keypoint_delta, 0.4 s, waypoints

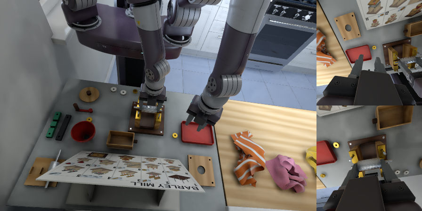R 50 579 375, 0 100 0, -100 0 5, 65. L 208 499 265, 0 100 0, -89 0 47, 36. Base. Camera 716, 12 83 55, 99 -15 0

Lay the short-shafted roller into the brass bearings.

R499517501491501500511501499
